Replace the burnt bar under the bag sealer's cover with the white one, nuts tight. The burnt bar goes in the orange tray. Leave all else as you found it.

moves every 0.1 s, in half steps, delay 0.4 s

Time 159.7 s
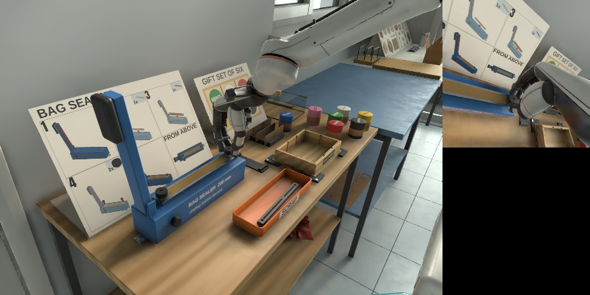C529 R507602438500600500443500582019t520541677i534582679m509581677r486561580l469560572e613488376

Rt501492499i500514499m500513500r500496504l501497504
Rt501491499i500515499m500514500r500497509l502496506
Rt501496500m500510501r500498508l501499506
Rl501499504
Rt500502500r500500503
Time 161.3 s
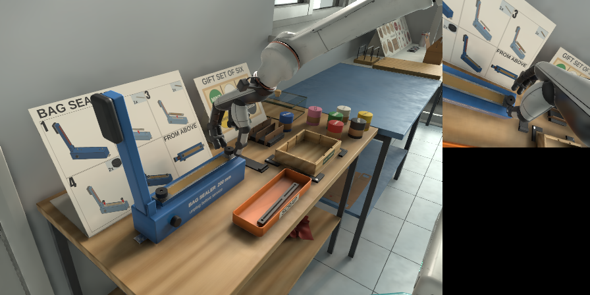C529 R507603442497599488430506572046t521533677i533601678m509600678r486557594l470556584e614489381

R482498471
R470498470
R461498482t505503500
R458498499t506507499
R461496522t504511499
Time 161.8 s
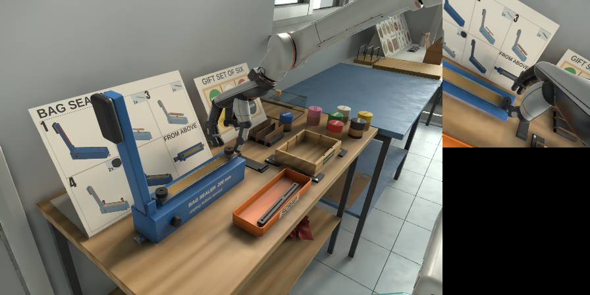C529 R506603443494597478421509561046t520532677i533601678m509600678r486557594l470556584e613491386

R479496541t501512498
R501496550t498510499
R528498540t496505499
R543498521t497499500
R544496495t498496501
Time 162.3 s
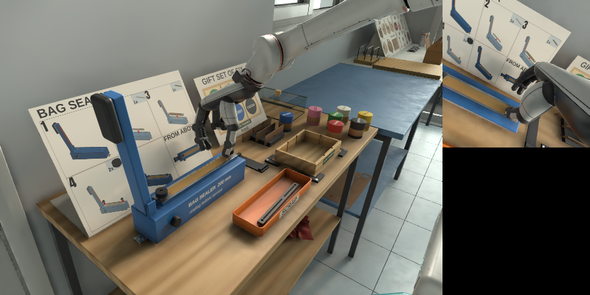C529 R496603442494597478421509561048t526531677i533601678m509600678r486557594l470556584e606495388

R538500474t499493501
R518500461
R499500454t503492501
R476500460
R461500476t508499501
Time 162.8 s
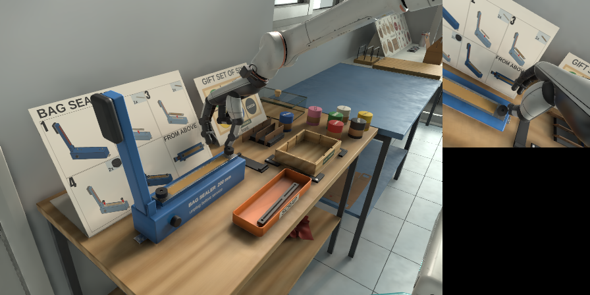C529 R503603448493597478421508561040t521539676i533601678m509600678r486557594l470556584e610493389

R456498499t507504500
R461498522t505507500
R478498539t502509499
R499496548t498510499
R526496540t495508499
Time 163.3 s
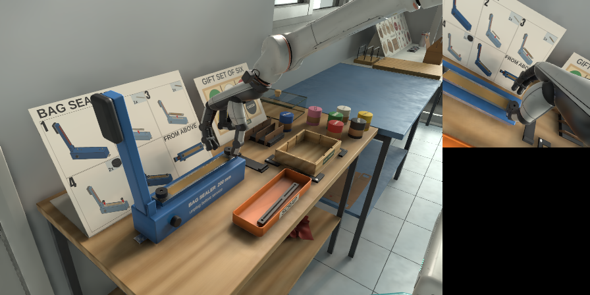C529 R500603439494597478421509561054t522524677i533600678m509600678r486557594l470556584e609492386

R545500521t493503500
R546498495t495498500
R538500474t495493501
R516500461t498493501
R499500454t501491501
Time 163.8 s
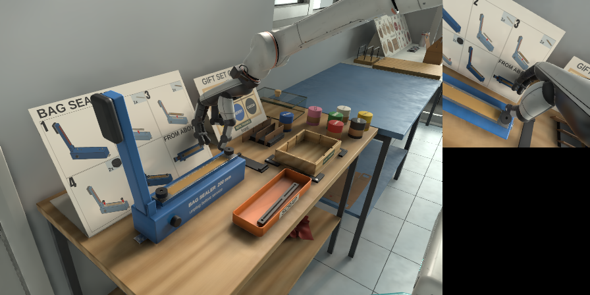C529 R499603448494597478421509561040t525539676i533600678m509600678r486557594l470556584e608494390

R478500461t506492501
R462500474t509497501
R454500499t509503501
R459498522t506508500
R478496539t503510499
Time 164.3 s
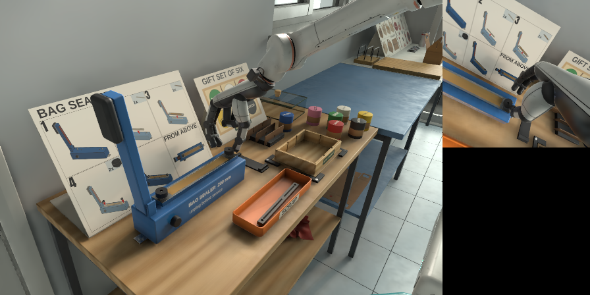C529 R504603441494597478421508561049t514530676i533600678m509600678r486557594l470556584e612491385

R499496548t499510499
R526498540t495507499
R545498521t494503499
R546498495t495499500
R538500472t495494501
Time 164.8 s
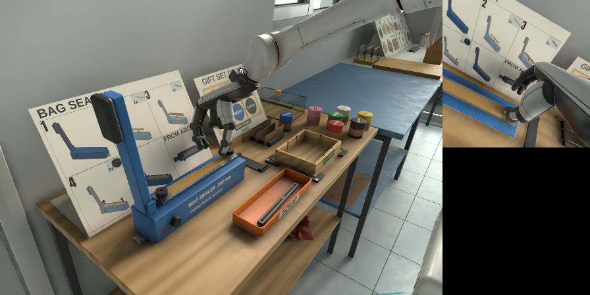C529 R495603444494597478421509561047t529532677i533600678m509600678r486557594l470556584e606495389

R517498459t498493501
R499500454t501491501
R478502461t506491502
R461500476t510496501
R454498499t510503501
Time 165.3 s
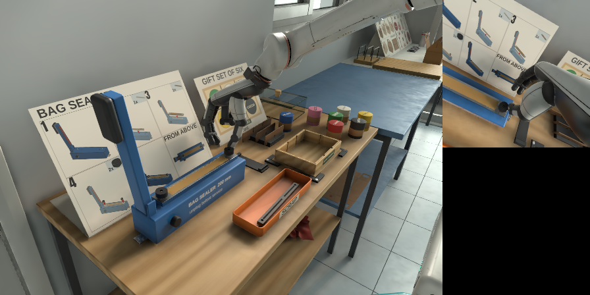C529 R504603446493597478421508561038t519540675i533600678m509600678r486557594l470556584e611492388

R459498520t507508500
R478496539t502510499
R499496548t498510499
R526498540t495507499
R545498521t494502499
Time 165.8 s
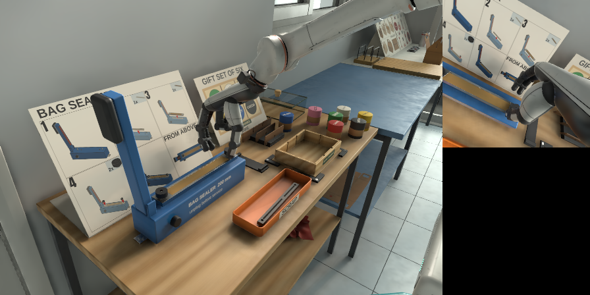C529 R497603440494597478421509561055t525524678i533600678m509600678r486557594l470556584e607494387

R544496495t495498500
R538500472t495493501
R519500459t497491501
R501502456t501489502
R496502468t505490502
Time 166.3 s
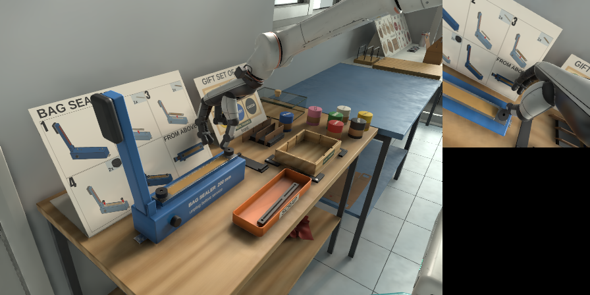C529 R501603449493597478421508561037t524541675i533600678m509600678r486557594l470556584e610493389

Rt509495501
Rt507500500
Rt505502500
R500498498t503504500
Rt502505500
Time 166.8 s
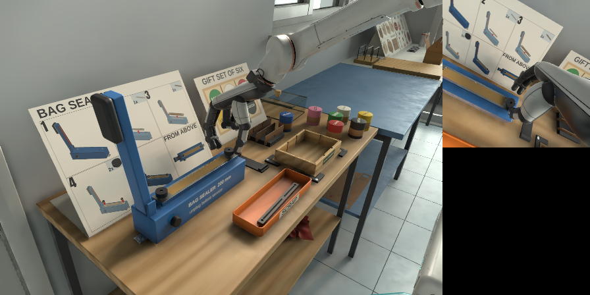C529 R505603441494597478421508561050t516529677i533600678m509600678r486557594l470556584e613491385

R490498493
R475498486t500505500
R462498492t500507499
R457498513t500508499
R468498534t499508499
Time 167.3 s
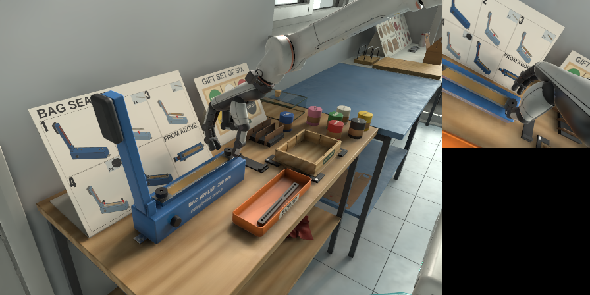C529 R504603440494597478421509561050t523529677i533600678m509600678r486557594l470556584e612491385

R491498548t498507499
R517498545t498502499
R540496532t498498500
R548496509t499496501
R547498483t499496501
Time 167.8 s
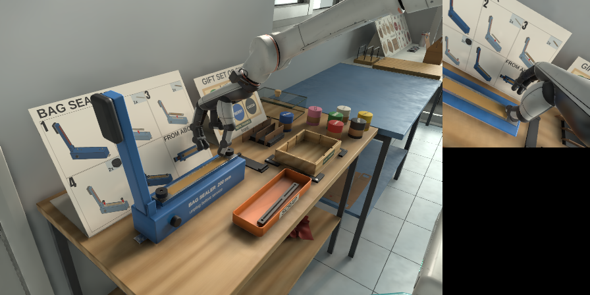C529 R495603442494597478421509561044t524534677i533600678m509600678r486557594l470556584e606494388

R532500464
R511500453t501497500
R485500453
R464498464t505498500
R453498487
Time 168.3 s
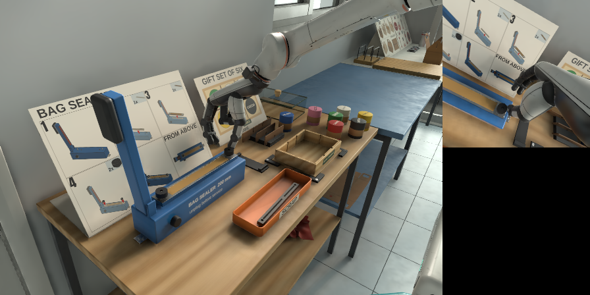C529 R504603447493597478421508561044t520535677i533600678m509600678r486557594l470556584e611492388

R451498513t505505500
R466498534t502507500
R489496549t499508499
R515496549t497506499
R540498532t495502500
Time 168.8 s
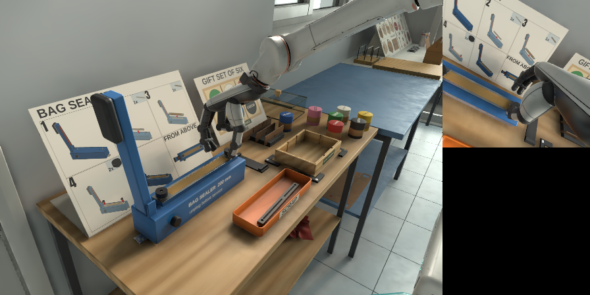C529 R500603438494597478421509561052t522527677i533600678m509600678r486557594l470556584e610492385

R548498507t497498500
R547498483
R530498464t499495500
R511500453
R487500453t503495501
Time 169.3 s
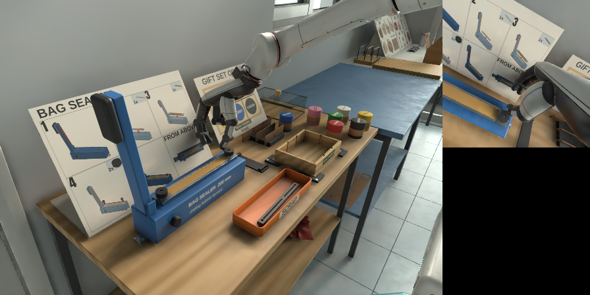C529 R499603449494597478421509561041t524538676i533600678m509600678r486557594l470556584e607495390

R464500466
R453498487t506501501
R451498513t504504500
R468496536t502506500
R491498548t499507499
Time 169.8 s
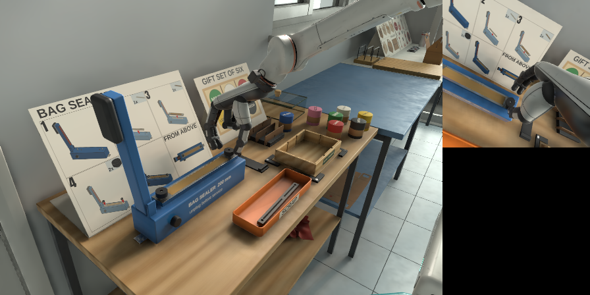C529 R505603440493597479421508561049t517530676i533600678m509600678r486557594l470556584e613490385

R517498547t497504499
R540498534t495502499
R550496509t496498500
R547498483
R530500464t499497501
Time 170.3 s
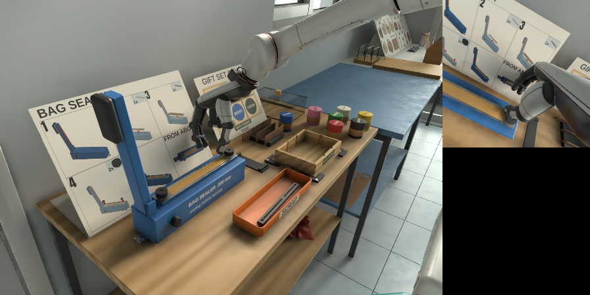C529 R496603446494597478421509561045t525534677i533600678m509600678r486557594l470556584e606495390

R509500452t501496501
R497500458502496498500t502496501
R498498474506488498500t506497501
R501498488510482499500t504500500
R502498492512478499500t502501500
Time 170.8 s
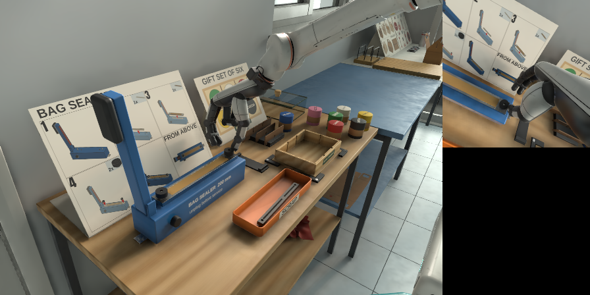C529 R506603444493597479421508561045t518534676i533600678m509600678r486557594l470556584e613491386

R504498492512474499500t500502500
R504496492514472499500
R504496494514474499500
R504496494512476499500
R504498494510478501500
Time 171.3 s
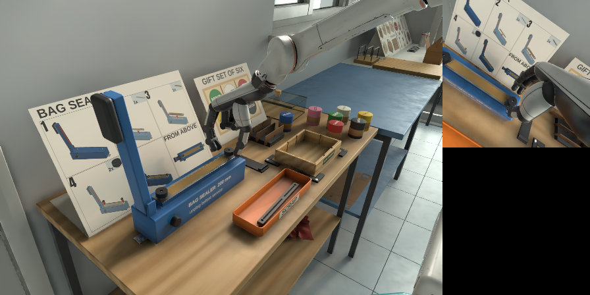C529 R506603439497599486413504549047t522532677i533600678m509600678r486557594l470556584e614490384

R504498494508482500500
R504498496504490500500
R502498498502496500500
hold
hold
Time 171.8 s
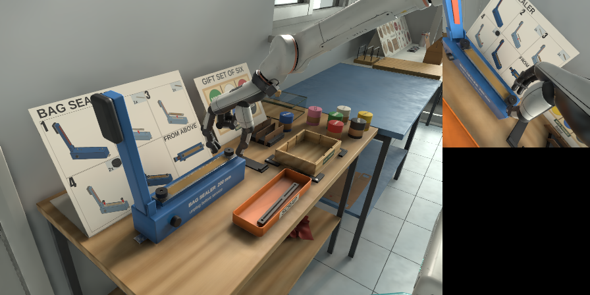C529 R506603438500600498404500528046t522533677i533600678m509600678r486557594l470556584e614489383

Rt499504500i500499501m500497500
Rt499507500i500497501m500495500
Ri500496500m500495500
Rt500506500i500493500m500495500
Rt500506500i500494500m500495500
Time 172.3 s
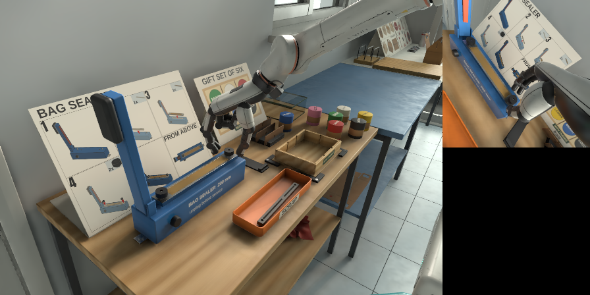C529 R507603438500600500403500524045t522534677i533600678m509599678r486557594l470556584e614489383

Rt500501499i500494500m500495500
Ri500494500m500495500
Ri500494500m500495500
R502498500i500494500m500495500
Ri500494500m500495500
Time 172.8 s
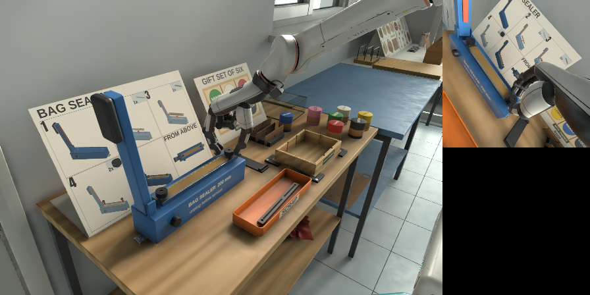C529 R507603438500600500403500524030t521541678i533593678m509591678r486557594l470556584e615489383

Ri500494500m500495500
Ri500493499m500494499
Ri500499499m500494500
Rt500502500i500497499m500499500
Rt501516496i498491497m500495497r500500498l500500499
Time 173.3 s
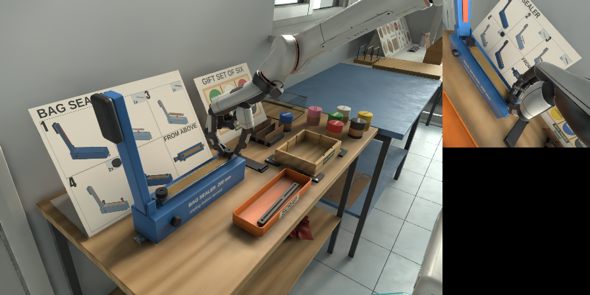C529 R507603438500600500403500524023t521540676i533584679m509583678r486557594l470556584e615489383

Rt503528492i497484495m499489494r500500496l500500496
R502498498500502500500m499489494r500500496l501500496
R502498500500516500500t502527491i497484494m499488494r500500496l501501496
R504498500500530500500t503532489i496482493m499487493r500500496l501501497
R504498500500532500500t505536487i496480492m499485492r500500496l501501497
R502498500500530500500r500501496l500501497
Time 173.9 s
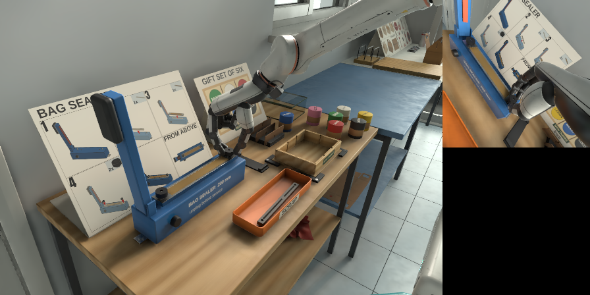C529 R507603438500600500403500524017t521542676i534581678m509579678r486557592l470556583e615489383

R502498502500530498500r500501496l500501497
R502498500502530498500t509532489i495483493m500486493r499501496l500501497
R502498500502530500500t509525492i495487495m501489495r499501496l500501497
R504498502500534500500t510526492l500501497
R504498502500536498500t510532489i495484493m500486493r500502498l500501498
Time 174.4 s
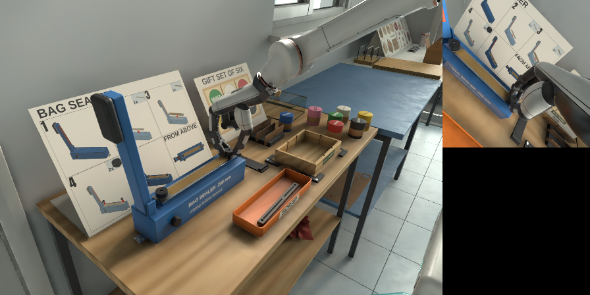C529 R507603438500600499411500546014t518544676i535579678m507579677r486557585l470557577e615488380

R502498500502536498500t510535487i495481492m499484492
R502498500502538500500t509530490i496483493m499487493r500502499
R502498500500538500500t510528491i496484494m499488494r499502499
R502498502500538498500t511532489i496482493m498486493
R502498500500540498500t511535487i495481492m498484492
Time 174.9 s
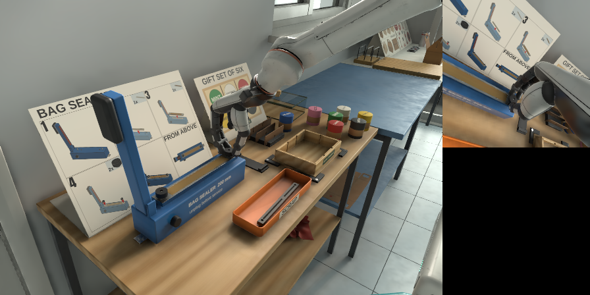C529 R507603438500600499429500570015t518543676i534580678m509579677r486559580l469559572e614488377

R502498500502540500500t512536487
R502498500502526500500
R502498502500510498500t514535487
hold
hold
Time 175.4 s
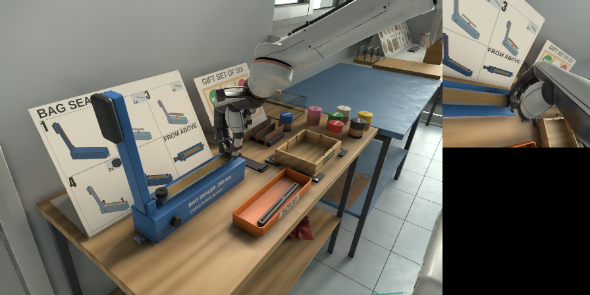C529 R507603438499600500461500592014t516544676i535579678m508579677r485561579l469560572e609490375

Rt510522494i497489496m500490496
Rt502504499i499498499m500498499
Rt500499500i500501500m500501500
Rt500499500i500502500m500501500
Rt501499500i500502500m500502500
Rt501499500i500502500m500503500
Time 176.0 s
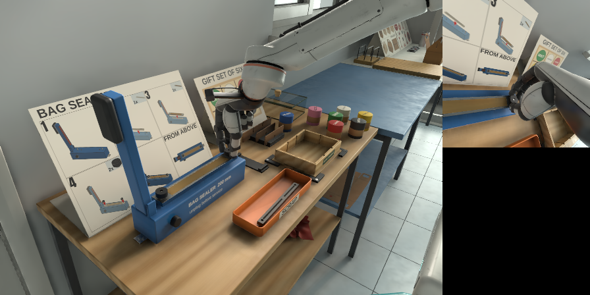C529 R507603438500600500468500595015t516543676i534579678m508579678r485561579l469560572e608490375

Rt503495500i500510500m500510500r500498503l501498503
Rt505489500i499517499m500516500r500498505l500498505
Rt505485500i499519499m501519500r501496507l501497508
Rt503487500i499516500m501516500r500498508l501498507
Rt501494500m501510500l500500504
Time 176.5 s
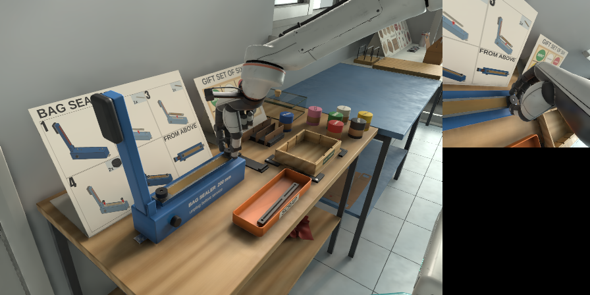C529 R507603439500600500469500595022t515539676i535583678m508583678r485561579l469560572e608490376

Rt500500501r500501505l500500502
Rr500500503l501500502
Rt500502500r500500503l501500502
R502486498r500500502l501500502
R502460498l500499502
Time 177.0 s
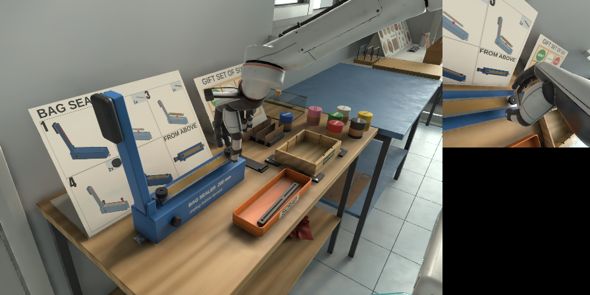C529 R507603439500600500469500595062t521523676i533606678m509607678r486557590l469556581e608490376

R506436494500494500500
R513428485500484500500
R517434477500476500500
R520442471498470500500
R524450467498466500500
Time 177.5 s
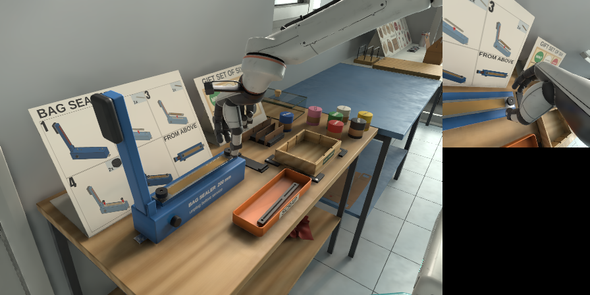C529 R507596438500600500467500594060t521526676i533607678m509607678r486557594l469555585e611489374

R524452465500464500500
R524454467500466500500
R524454467498466500500
R522460471496468500500
R517466477498476500500
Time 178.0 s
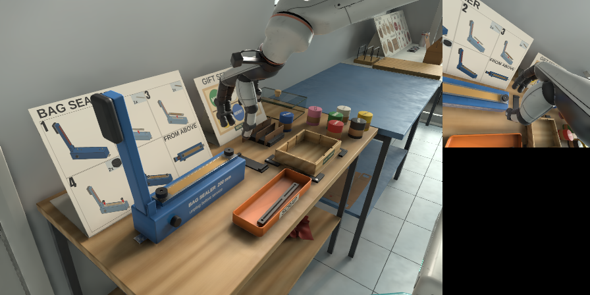C529 R512582431500600501444499583060t521525676i533607678m509607678r486557594l469555585e624484370

R513478485498484500500
R506490492498492500500
hold
hold
hold
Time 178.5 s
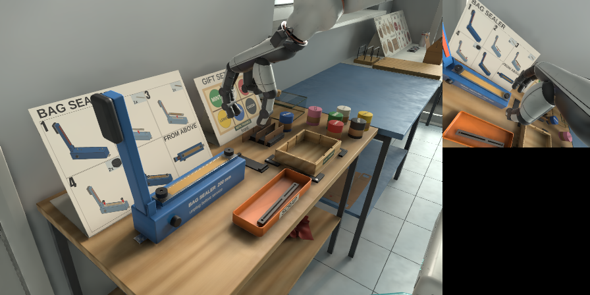C529 R517571423500600501423499564060t521525676i533607678m509607678r486557594l469555585e638481364

hold
hold
hold
hold
hold
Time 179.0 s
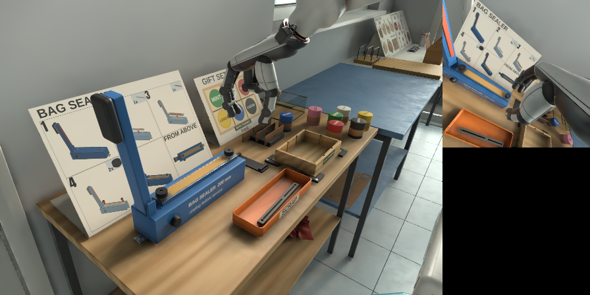C529 R517570423500600500422500563060t521525676i533607678m509607678r486557594l469555585e638481364

hold
hold
hold
hold
hold
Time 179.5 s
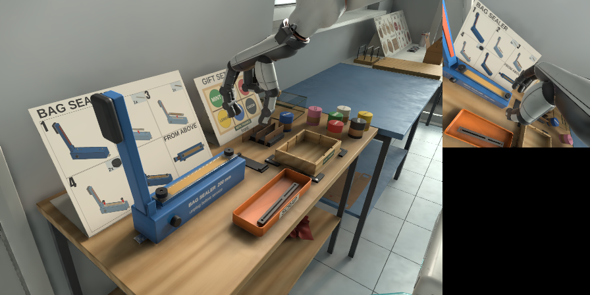C529 R517570423500600500422500563060t521525676i533607678m509607678r486557594l469555585e638481364

done
